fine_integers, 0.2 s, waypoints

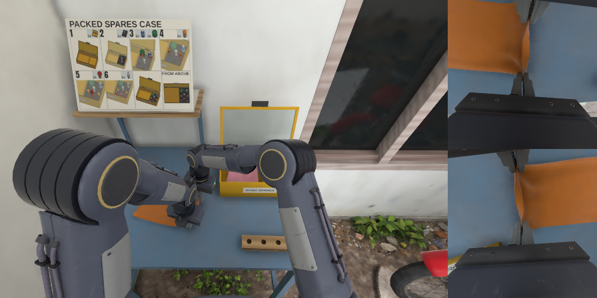R 494 98 48, -6 8 -100, 26 96 6, 3. L 388 127 46, 9 4 -99, -26 -96 -6, 2. Base. Head 0 41. Camera 57 1 697, 75 0 -66, 0 -100 0
49367,9761,4772,-4072,-30465,-1103,298,38801,12706,4625,-30613,4154,-1374,247,0,0,0,11,7219

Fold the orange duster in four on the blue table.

49445,10127,6555,-4074,-30468,-1086,0,38890,13137,6436,-30604,4166,-1368,416,-1,-18,0,6,7216
